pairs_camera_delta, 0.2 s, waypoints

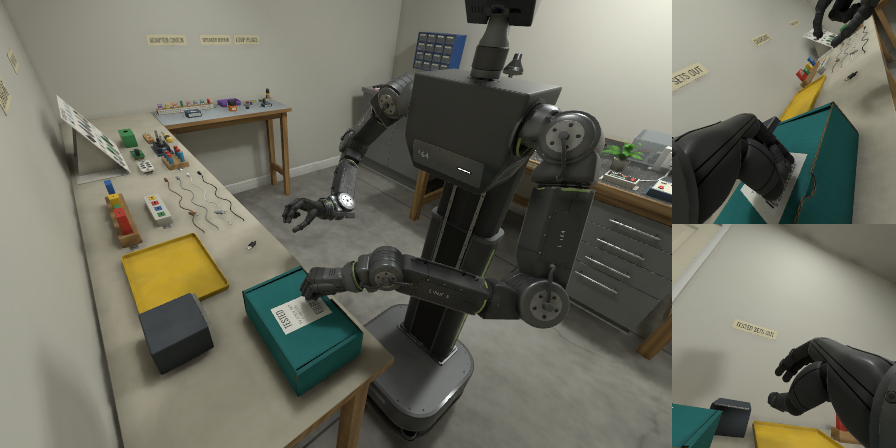R -117 1 820, -53 70 -47, -49 -71 -51, 21, tips 12 22 105, 20 56 105, 5 57 105, -8 34 56, -18 33 50. L -57 165 710, -41 72 56, 90 43 12, 0, tips 18 -37 68, 14 -41 105, 6 -37 62, -9 -34 56, -19 -33 50. Base. Camera 627, 4 -82 -57

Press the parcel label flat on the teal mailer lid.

R: position x=+0 y=+1 z=+0 grip=+1 thumb thumb_x=+0 thumb_y=+0 thumb_z=+0 index index_x=+0 index_y=-1 index_z=+0 middle middle_x=+0 middle_y=-1 middle_z=+0 ring ring_x=+0 ring_y=+0 ring_z=+0 little little_x=+0 little_y=+0 little_z=+0 | L: position x=-19 y=-1 z=-16 rotation rx=+0.3 ry=-0.4 rz=-0.3 thumb thumb_x=+0 thumb_y=-1 thumb_z=+0 index index_x=+0 index_y=+1 index_z=-1 middle middle_x=+0 middle_y=+0 middle_z=+0 ring ring_x=+0 ring_y=+0 ring_z=+1 little little_x=+0 little_y=+0 little_z=+0 | base forward=+0 left=+0 turn_left=+0.0
